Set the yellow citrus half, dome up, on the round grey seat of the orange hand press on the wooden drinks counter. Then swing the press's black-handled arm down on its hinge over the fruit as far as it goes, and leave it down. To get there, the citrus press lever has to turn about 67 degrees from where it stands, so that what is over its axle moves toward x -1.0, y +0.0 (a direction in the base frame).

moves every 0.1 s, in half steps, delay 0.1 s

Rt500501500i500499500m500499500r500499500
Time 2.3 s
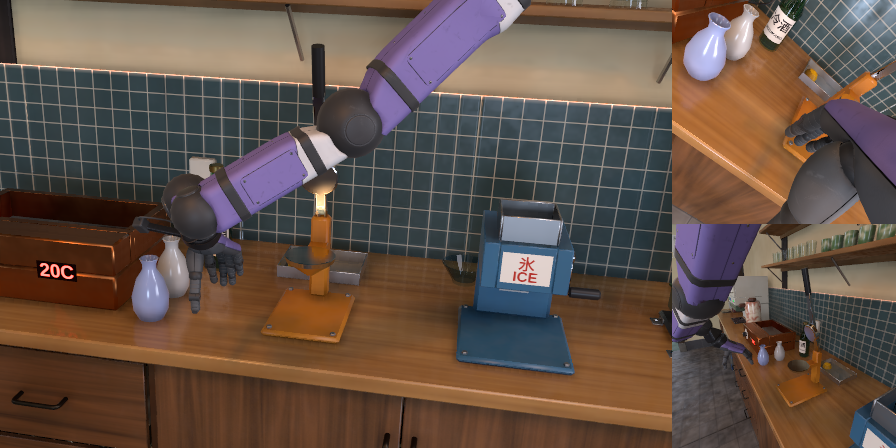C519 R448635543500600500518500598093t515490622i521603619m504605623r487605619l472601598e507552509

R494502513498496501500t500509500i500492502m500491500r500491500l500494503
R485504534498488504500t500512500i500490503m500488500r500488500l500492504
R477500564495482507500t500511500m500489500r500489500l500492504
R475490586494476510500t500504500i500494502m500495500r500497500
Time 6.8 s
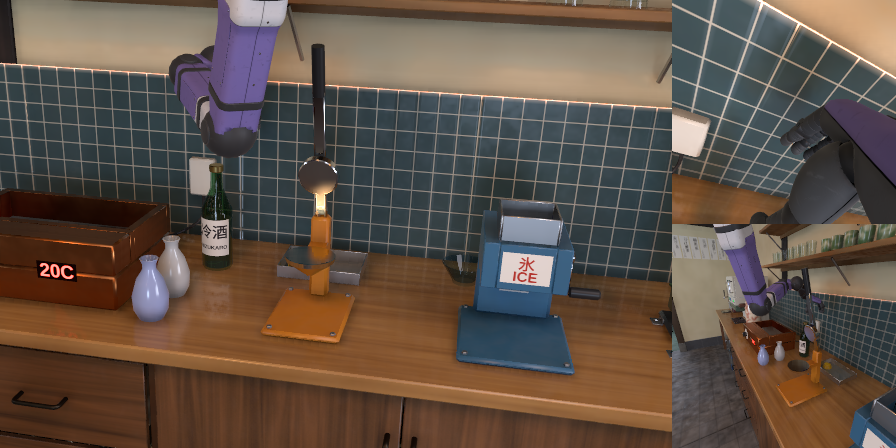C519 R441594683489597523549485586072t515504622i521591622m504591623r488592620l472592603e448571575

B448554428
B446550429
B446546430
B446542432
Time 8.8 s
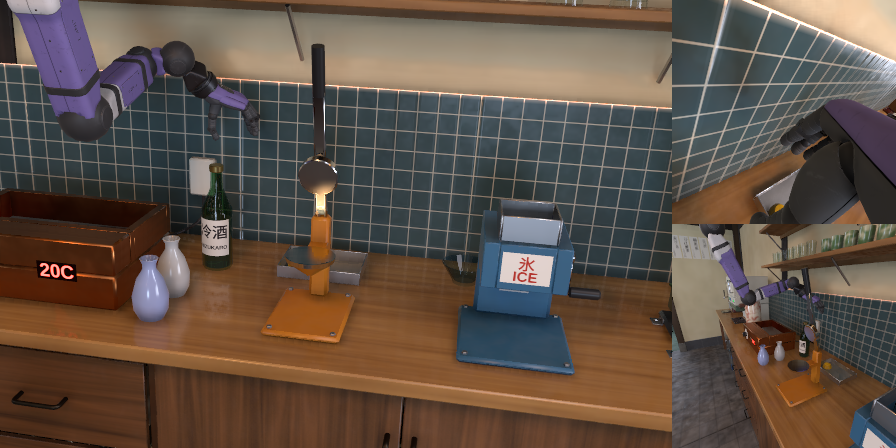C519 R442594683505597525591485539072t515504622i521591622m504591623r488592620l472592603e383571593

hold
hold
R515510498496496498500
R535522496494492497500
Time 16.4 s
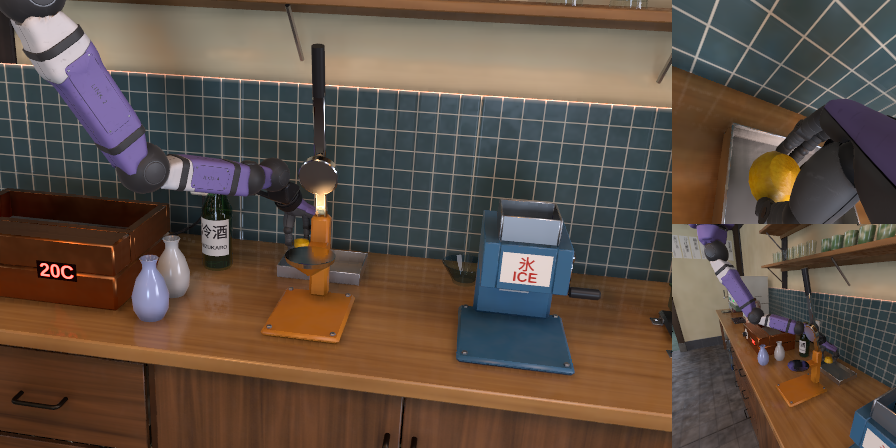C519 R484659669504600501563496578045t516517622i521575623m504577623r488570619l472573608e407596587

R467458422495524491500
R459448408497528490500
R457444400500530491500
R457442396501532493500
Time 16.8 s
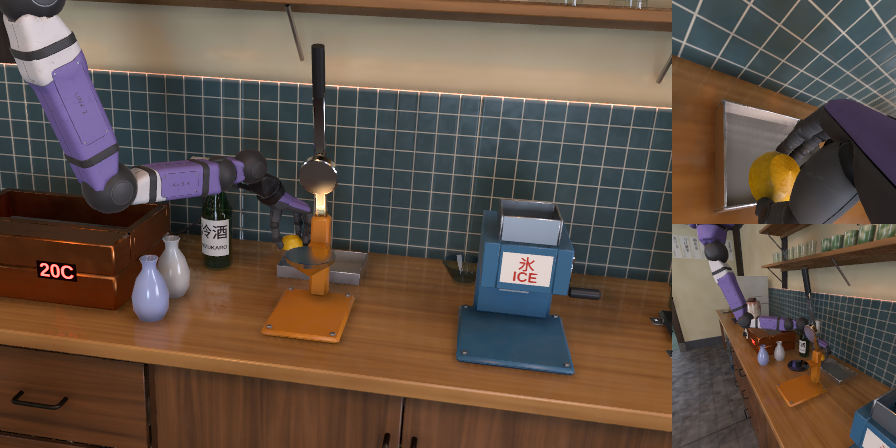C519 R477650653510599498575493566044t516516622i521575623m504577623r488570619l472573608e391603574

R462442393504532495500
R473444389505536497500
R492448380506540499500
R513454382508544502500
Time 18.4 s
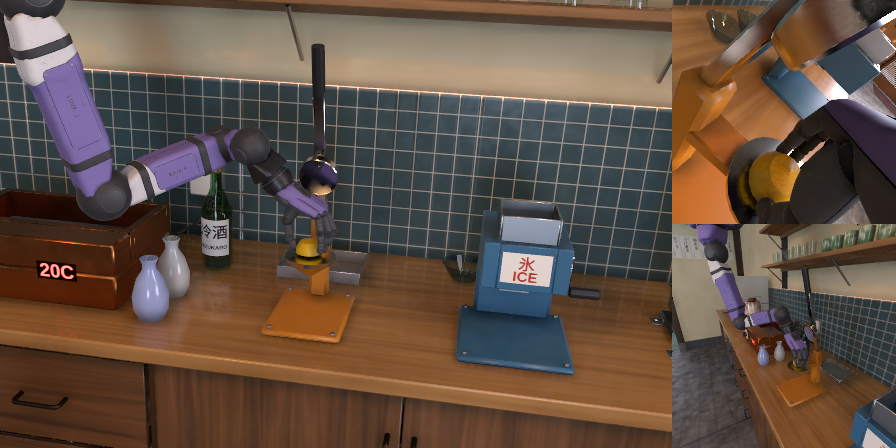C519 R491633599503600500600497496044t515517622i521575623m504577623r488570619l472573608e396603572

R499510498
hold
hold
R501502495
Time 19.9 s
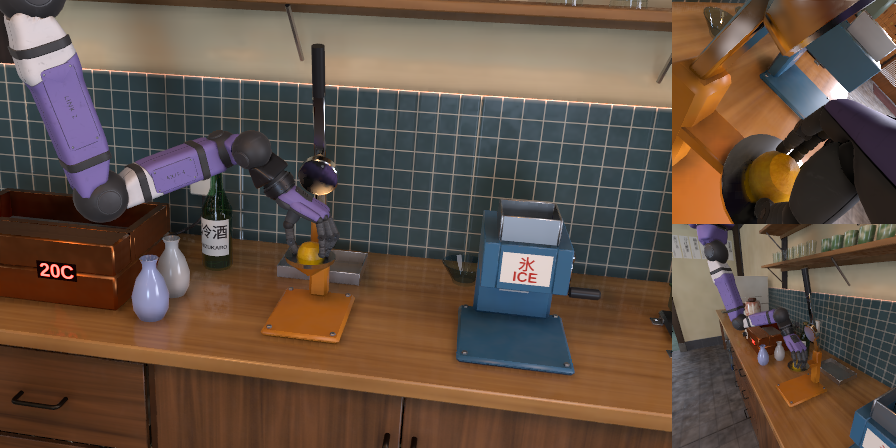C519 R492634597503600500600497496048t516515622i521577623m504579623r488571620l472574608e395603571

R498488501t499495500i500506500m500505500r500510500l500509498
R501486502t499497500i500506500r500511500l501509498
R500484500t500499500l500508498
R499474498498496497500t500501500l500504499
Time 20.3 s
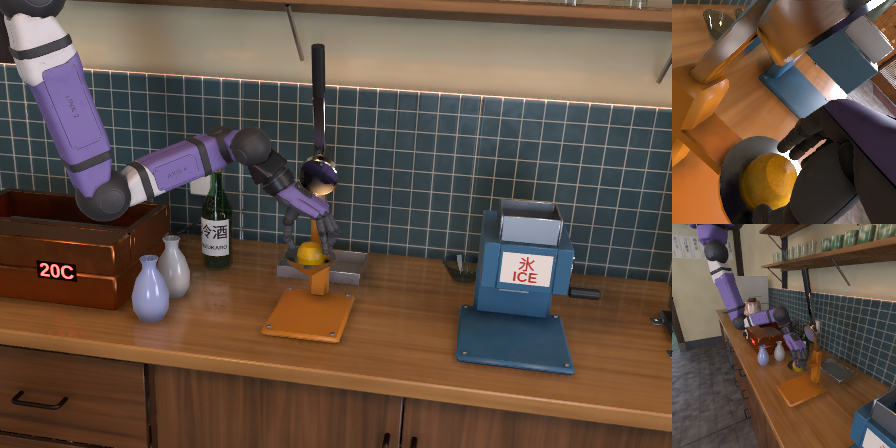C519 R492632598503600500600497496058t515510622i521583623m504584623r488582620l472583606e397602573

R497464495495492491500
R490450487489486481500
R482436480482480469500
R469424478473476460500
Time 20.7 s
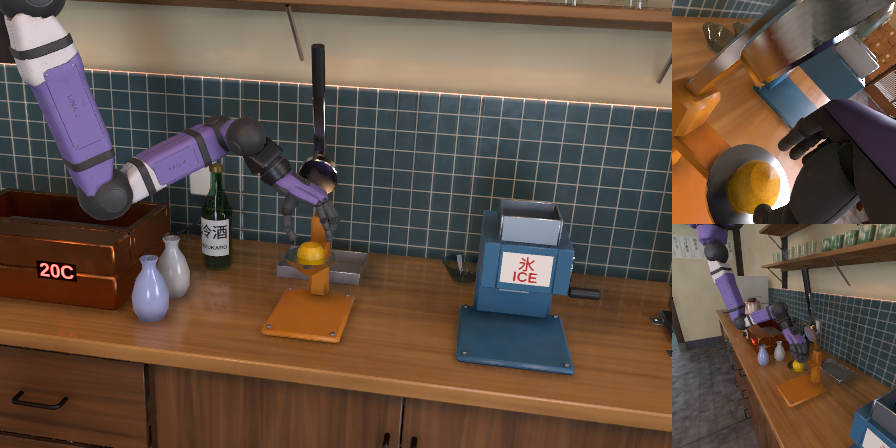C519 R491623596513599495599487503058t515511622i521584623m504584623r488584620l472586605e393603571

R463414484468476456500
R459412493464478456500
R460414502459478457500
R461416516457478458500
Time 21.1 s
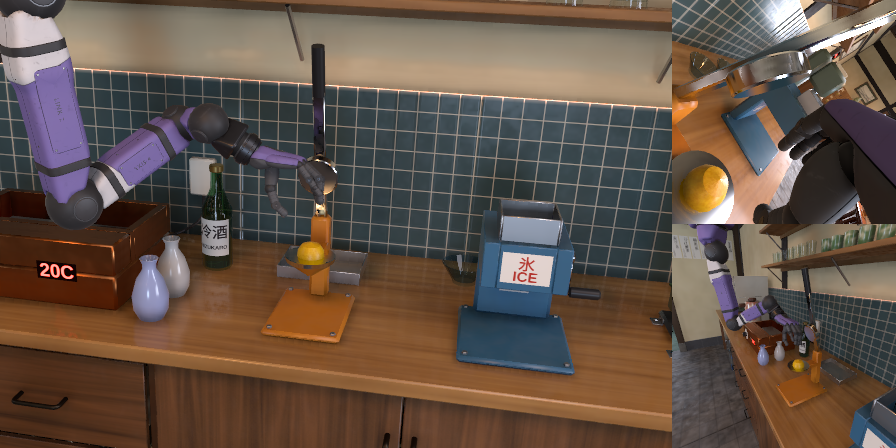C519 R484605592544587477589462526058t515511622i521584623m504584623r488584620l472586605e381605563

R463418524457478460500
R467422530454478464500
R472422536451480463500
R480420541451482463500
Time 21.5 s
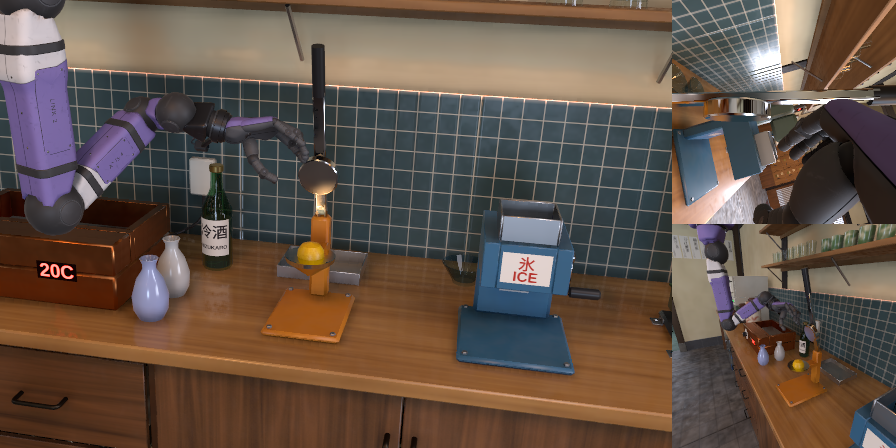C519 R478588597569561462571453553058t515511622i521584623m504584623r488584620l472586605e377606559

R488418544453484462500
R501412543451488463500
R513408539451492463500
R531408531453500467500
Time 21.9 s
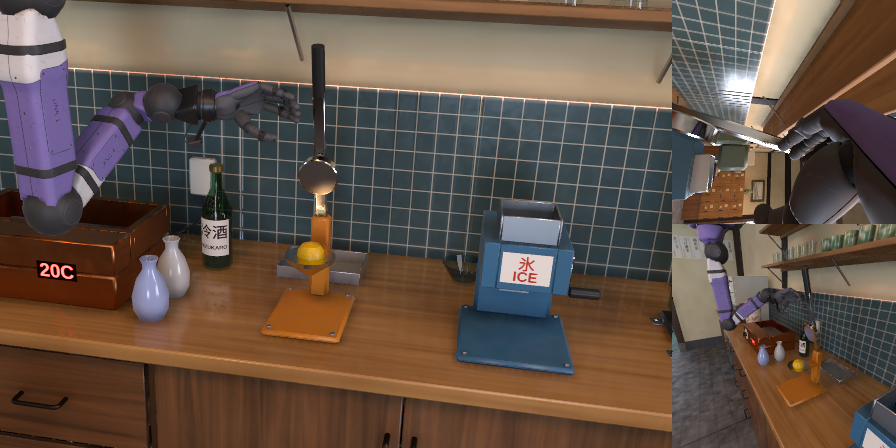C519 R477568606585526454553460575058t515511622i521584623m504584623r488584620l472586605e378606562

R541416516455506470500
R540434509465508479500
R529456502475506484500
R516478500488504491500
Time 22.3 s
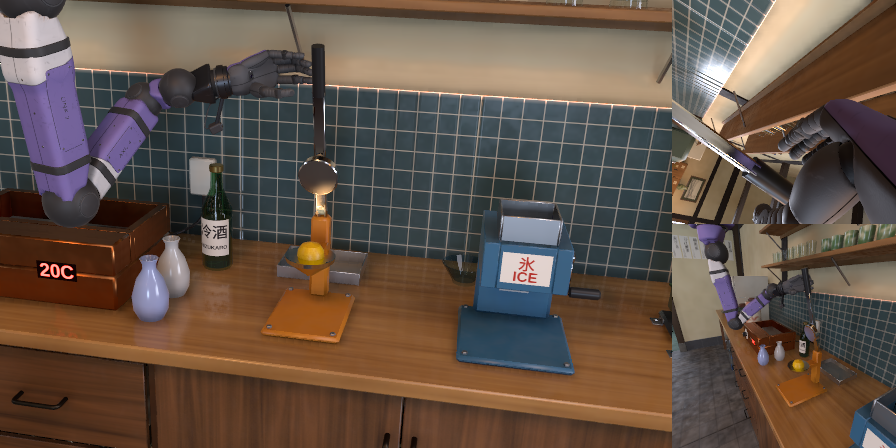C519 R485552608585496447550474583058t515511622i521584623m504584623r488584620l472586605e384605570

hold
R500500500500500500500
hold
hold
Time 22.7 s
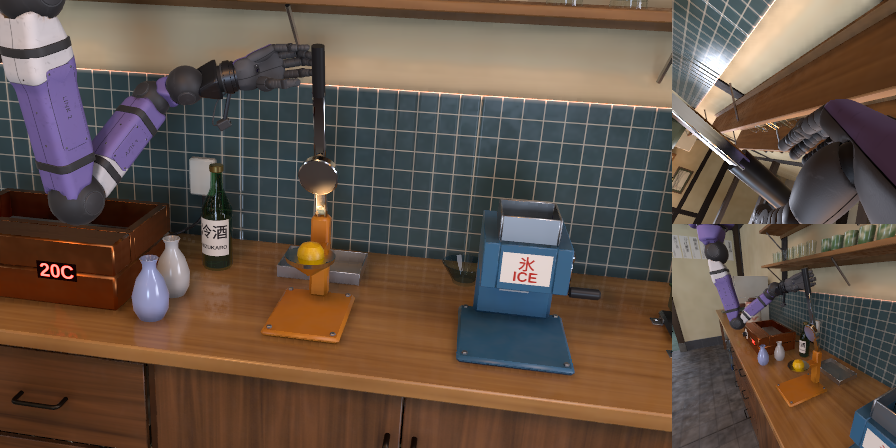C519 R486550608584492447550475583058t515511622i521584623m504584623r488584620l472586605e384605571

R518498487t500504500i500495500m500495500r500496500l500496501
R539496475i500494500r500495500
R548494471t500504500m500494500r500495500l500496501
R542494476498498501500i500495500m500494500r500495500l500497501
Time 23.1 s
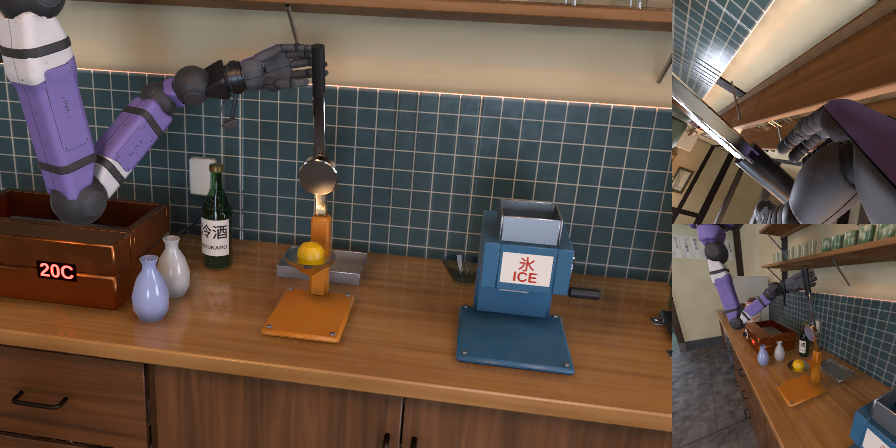C519 R492549604584492446550475583049t515515622i521578623m504579623r488580620l472582606e386604570

R523496484t500502500i500495500m500494500r500495500l500497501
Rt500502500i500495500m500494500r500495500l500496501
R500500500t500503500i500495500m500494500r500495500l500495501
R501502497502500499500t500503500i500495500m500494500r500495500l501495501
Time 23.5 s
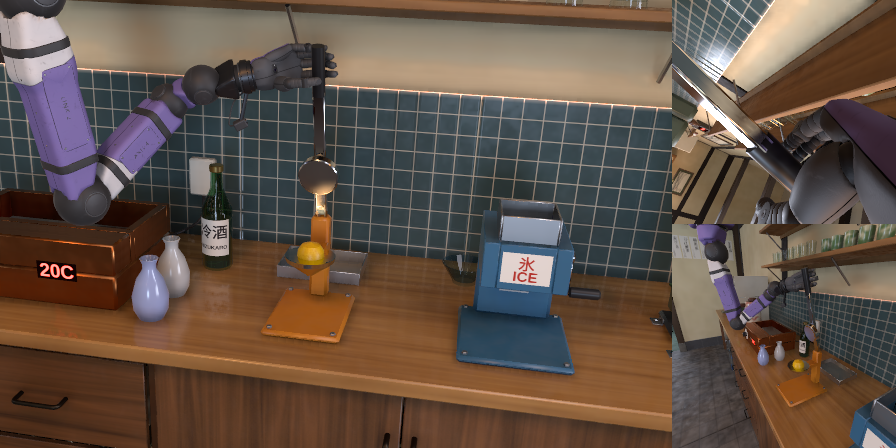C519 R495548602585492447550476583040t515517622i521572623m504571623r488574620l472577607e387604570

R496508477508500498500t500504500i500495500m500494500r500495500l501494500
R492516454517500497500t500505500i500495500m500494500r500495500l500495500
R487528429528500496500t500505500i500497500m500494500r500495500l500495500
R484536412534500495500t500505500i500500499m500494500r500494500l500501500
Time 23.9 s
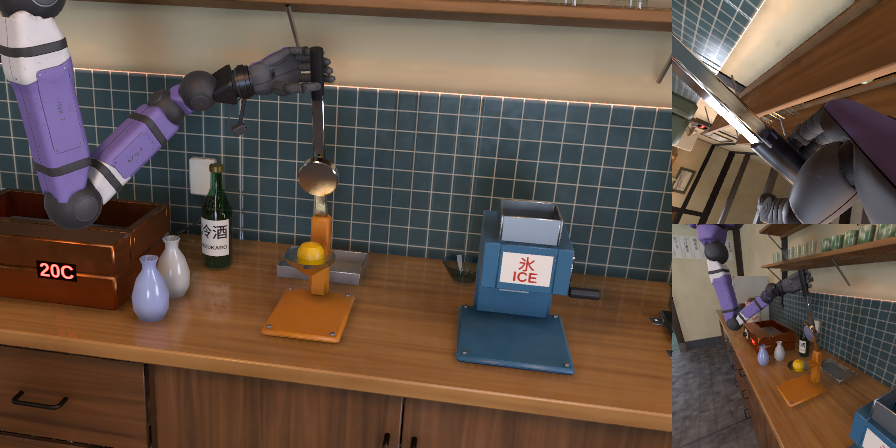C519 R494552594584496447549465580029t516522622i521568623m504564623r488568620l472571608e382605563

R482548404537500493500t499505500i500501500m500494500r500494500
R483556406539500492500t499505500m500499499r500500499
R483564410540500493500t500505500i500502500m500500499r500501499
R484568412540500493500t500505500
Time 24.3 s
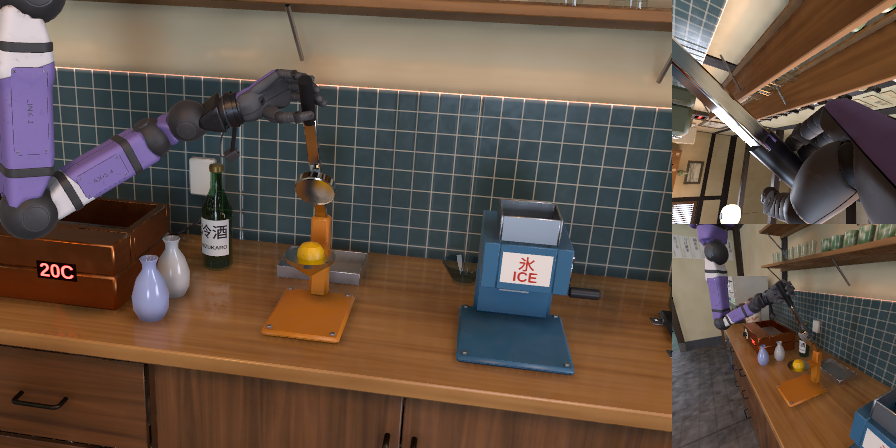C519 R490563575585507447547443567023t515528622i521569623m504562623r487567619l473573608e365605551

R486574418540502493500t500505500
R485580426540502493500t500505500i500501500r500500501
R487586434538500494500t500505500i500502500r500500501
R489592437537500493500t500504500r500499500
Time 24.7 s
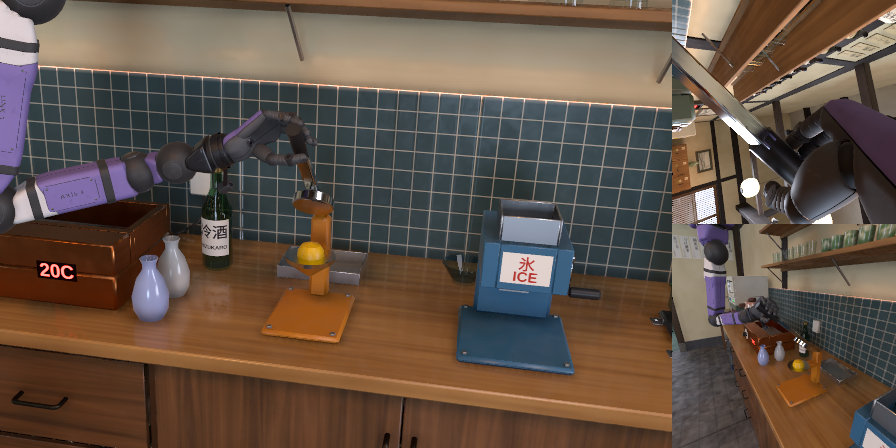C519 R487580559585517450544424548018t515534622i521571623m504562623r487568620l473573608e352602549

R491596443539500492500t500504500i500502500r500500499
R491598452540500493500t500503500
R493596460538500494500t500503500i500502500
R494590469534502495500t500503500
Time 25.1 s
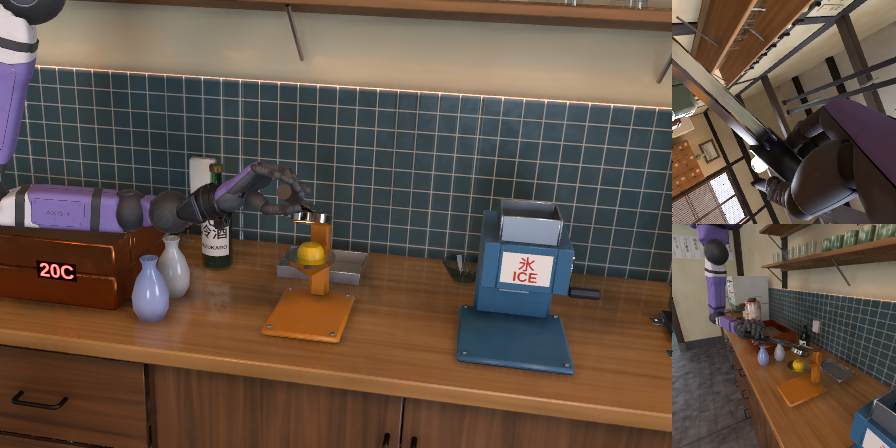C519 R486600549587526457539411525015t515538622i521573623m504562623r487568619l473573608e349601552

R497572479526502497500t500503500i500502500
R497552486520500498500t500504500
R499528494t500505497i500497500m500497499l500498500
Rt501512494i500492499m500494498r500498500
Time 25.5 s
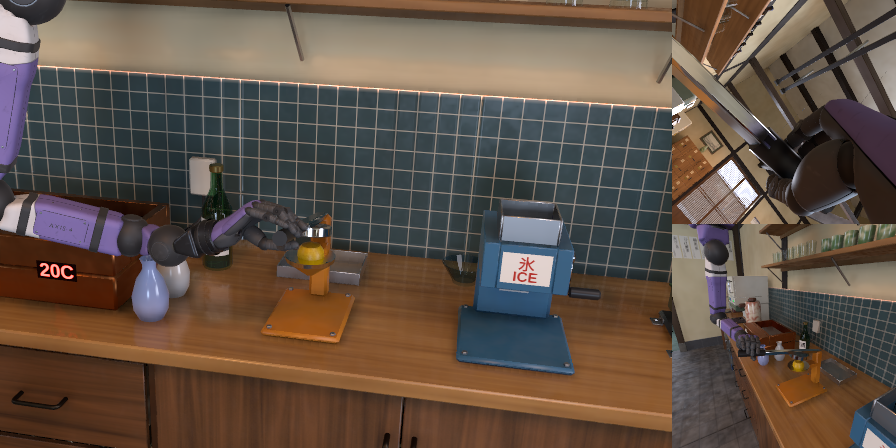C519 R485612545587529461537408512013t515540622i521574623m504563623r487568619l473573608e350602553

Rt502518491i500489499m501492497l500497500
Rt502516492r500497499l500497500
R497500499502500499500m501492497r500496499l500497500
R497510499506500499500
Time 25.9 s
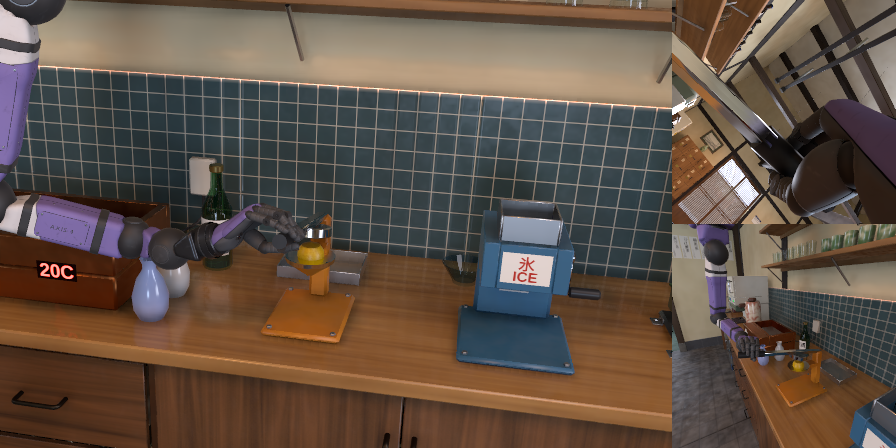C519 R485612545587529461536408512005t516544620i521566622m504561623r487567619l472570608e351602553

R496524498509502500500
R495530496511502499500t501514494
R496528498511500499500
R496524498509500500500
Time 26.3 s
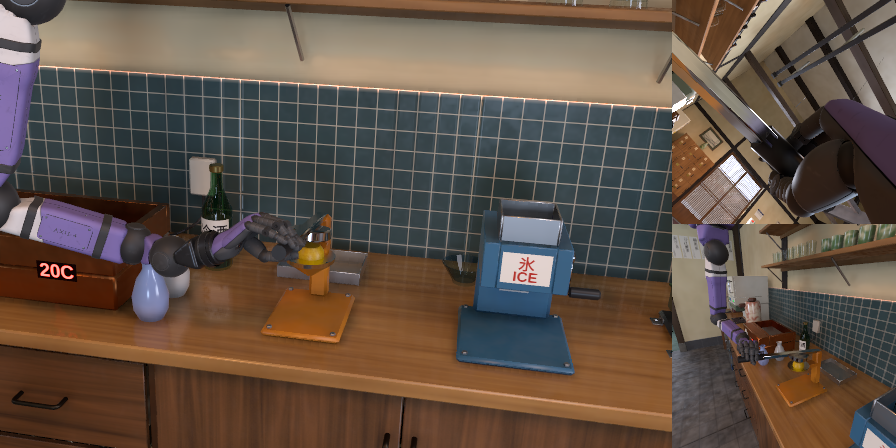C519 R485618545587531463536407505005t516543620i521566622m505561623r487567619l472570608e353603553

R496518498508500498500
R497510499
hold
hold
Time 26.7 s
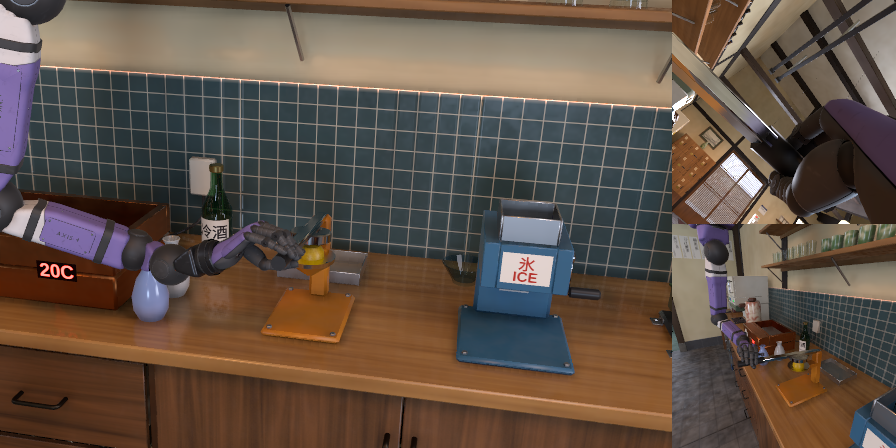C519 R485620544588531464535406503005t516543620i521566622m505561623r487567619l472570608e354603553

hold
R496500500t501507497i500498499m500496498r500498500l500499500
R494498501t500501500i500501500m500501500r500501500l500501500
R492498502t500499500i500502500m500502500r500502500l500502500
Rt500498500i500503501m500502500r500503500l500502500
R492496502t500497499i500504500m500503499r500503500l500504500
R491494505t500487500i500509501m500507500r500507500l500506499
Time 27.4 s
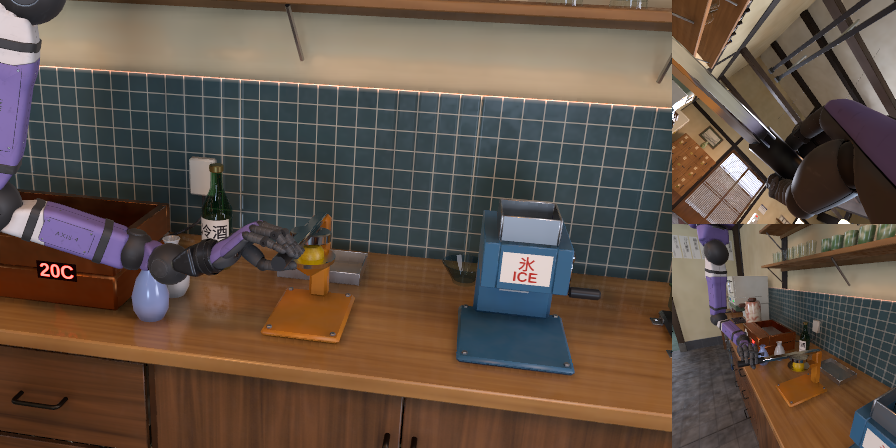C519 R484620545588532464535406502013t516539621i521569623m504565623r487570620l472573608e353603552

R485492506t500475500i500517500m500512499r500514500l500513498
R477488508t500467499i500521499m500521499r500516500l500513497
R464482514t499479500i500514499m500516499r500512500l500510497
R452476521t499492500i500505500m500509500r500504500l500503499
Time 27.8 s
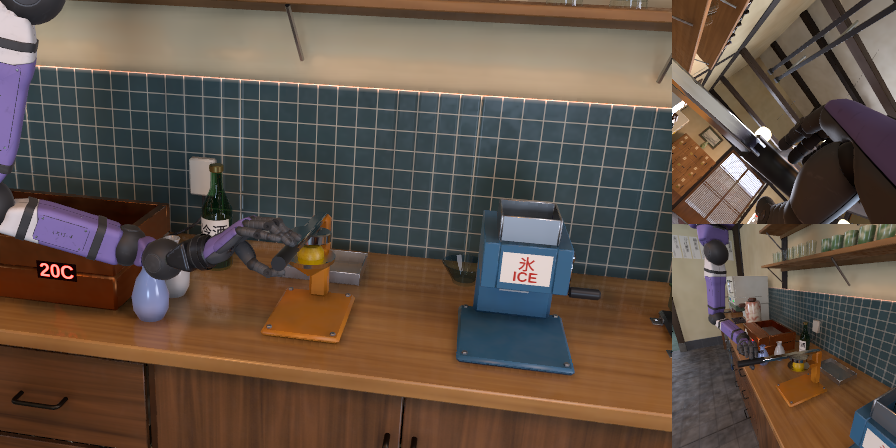C519 R479617547588532464535406502064t515508621i521590622m504585622r487586620l473587605e350601548

R446468522i500498501
R447464521i500495501m500500501
R461468516
R475478509
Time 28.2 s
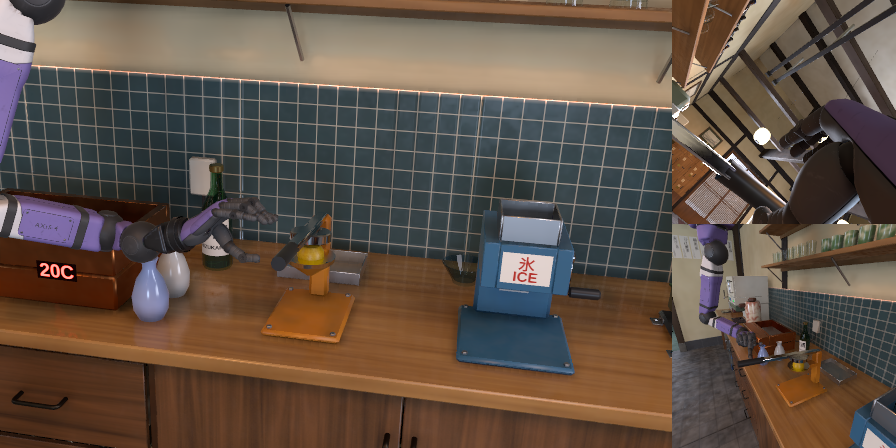C519 R469611551588532464535406502063t515509622i521587623m504587623r487587620l473587605e348598535

R489488504
hold
hold
hold
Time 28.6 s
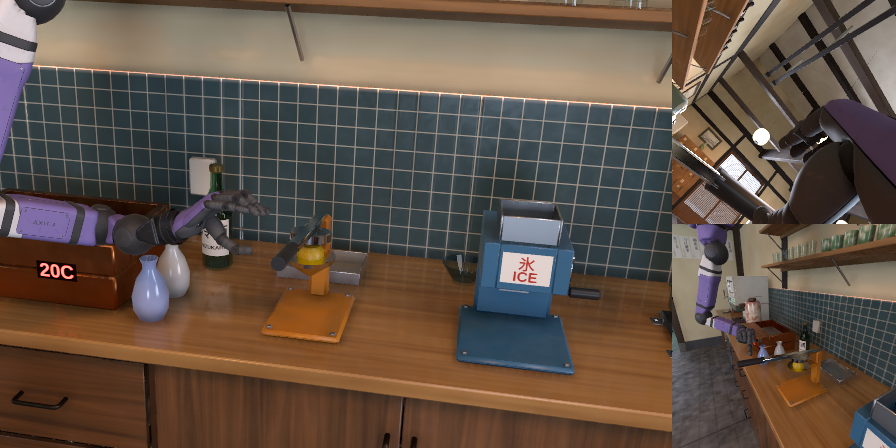C519 R467609552588532464535406502062t515509622i521586623m504587623r487587620l473587605e348598533

hold
hold
hold
hold
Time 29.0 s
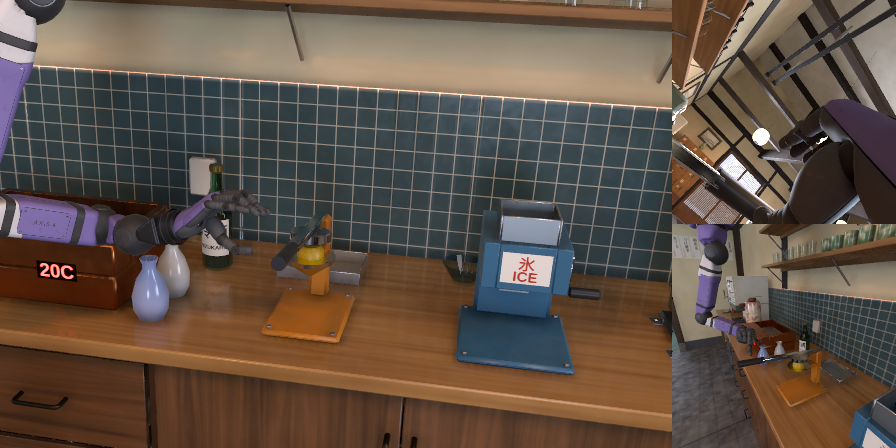C519 R467609552588532464535406502062t515509622i521586623m504587623r487587620l473587605e348598533

hold
hold
hold
hold
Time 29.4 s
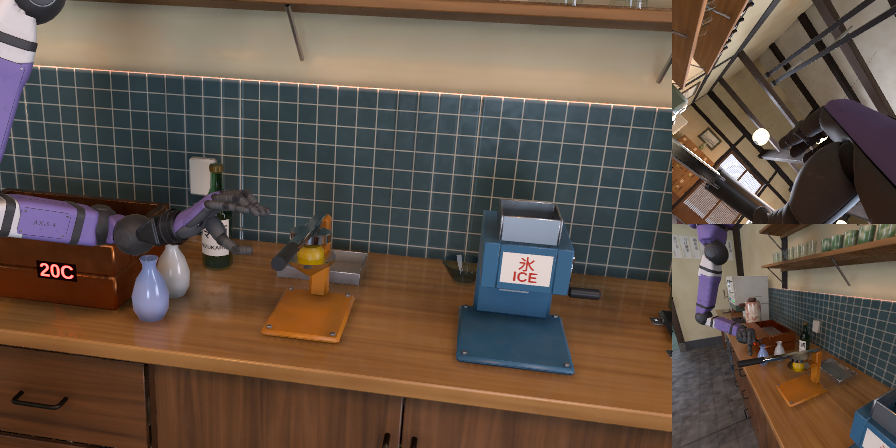C519 R468609552588532464535406502062t515509622i521586623m504587623r487587620l473587605e348598533

done
